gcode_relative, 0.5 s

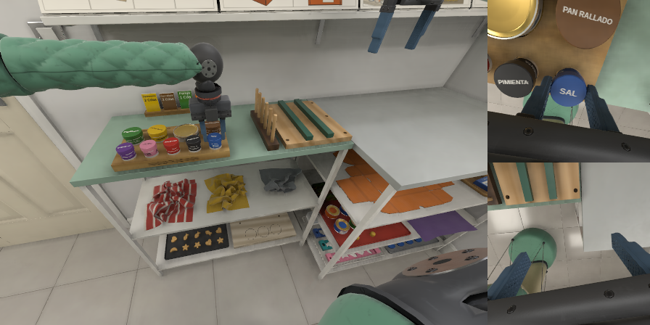R 505 -542 309, 0 0 -100, 0 -100 0, 110. L 636 -111 65, 0 0 -100, -14 -99 0, 45. Base. Camera 138 -33 398, 70 -25 -67, -34 -94 0

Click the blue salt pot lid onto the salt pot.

T1 G91 G1 X-0.1 Y0.1 Z0.1
T2 G91 G1 X0.2 Y-0.1 Z-10.9 A0.0 B0.0 C0.0 S35.7
